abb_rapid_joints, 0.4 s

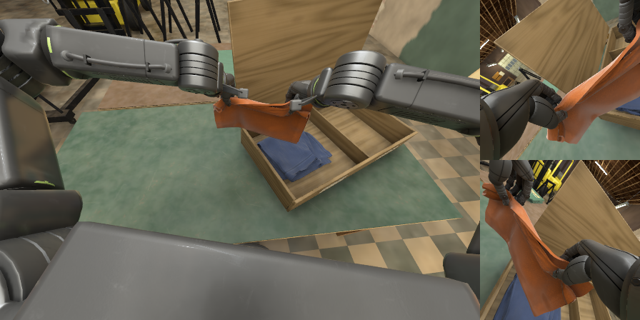R joints 97 47 -89 126 56 -71 67, 499 -85 326, 15 5 -99, 94 31 16, 3, tips 13 38 103, 17 55 105, 3 53 106, -10 45 101, -23 48 92. L joints 112 42 -105 125 57 -73 86, 509 96 326, 15 -1 -99, -99 7 -15, 7, tips 13 -37 102, 17 -57 106, 3 -55 104, -10 -48 101, -23 -51 92. Torso joints 761. Base. Head 8 58. Camera 123 9 637, 52 7 -85, 14 -99 0
T_ROB_R: MoveAbsJ [97.0,47.1,-88.6,126.0,56.0,-71.3,67.3], vmax, fine, tool0;
T_ROB_R: g_MoveTo 3.3;
T_ROB_R: Set_thumb [12.6,38.1,103.5];
T_ROB_R: Set_index [17.2,54.8,105.5];
T_ROB_R: Set_middle [3.2,53.2,105.5];
T_ROB_R: Set_ring [-10.3,44.9,100.9];
T_ROB_R: Set_little [-22.8,48.2,91.8];
T_ROB_L: MoveAbsJ [111.9,42.5,-105.3,124.7,56.5,-72.6,86.1], vmax, fine, tool0;
T_ROB_L: g_MoveTo 6.8;
T_ROB_L: Set_thumb [13.3,-36.6,102.2];
T_ROB_L: Set_index [17.1,-56.8,105.6];
T_ROB_L: Set_middle [2.6,-55.3,104.4];
T_ROB_L: Set_ring [-9.9,-48.4,100.8];
T_ROB_L: Set_little [-23.2,-51.3,92.0];
Set_torso [761.4];
Set_base [0.0,0.0,0.0];
Set_head [7.9,57.9];

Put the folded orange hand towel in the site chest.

T_ROB_R: MoveAbsJ [97.1,46.9,-88.6,126.0,55.9,-71.6,67.4], vmax, fine, tool0;
T_ROB_R: g_MoveTo 0.4;
T_ROB_R: Set_thumb [20.1,77.3,71.4];
T_ROB_R: Set_index [16.7,27.5,92.9];
T_ROB_R: Set_middle [3.9,39.2,99.2];
T_ROB_R: Set_ring [-9.7,41.8,99.9];
T_ROB_R: Set_little [-22.7,48.2,91.8];
T_ROB_L: MoveAbsJ [111.9,42.8,-105.3,124.9,56.5,-72.6,86.1], vmax, fine, tool0;
T_ROB_L: g_MoveTo 0.0;
T_ROB_L: Set_thumb [19.6,-72.0,75.2];
T_ROB_L: Set_index [16.9,-28.1,93.3];
T_ROB_L: Set_middle [3.4,-43.9,99.9];
T_ROB_L: Set_ring [-10.4,-46.4,100.1];
T_ROB_L: Set_little [-23.1,-51.3,92.0];
Set_base [7.4,-100.1,-2.4];
